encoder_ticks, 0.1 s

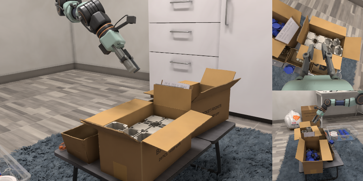R joints 23 -12 101 26 -55 124, 397 -77 535, 65 11 -75, 36 -92 17, 25. Torso joints 63. Base. Camera 964 -716 696, -63 73 -27, 76 65 -3
2307,1914,3196,2341,1418,3457,25,63,0,0,2048

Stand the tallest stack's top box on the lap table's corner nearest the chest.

2378,1973,3098,2360,1426,3470,26,63,0,0,2048
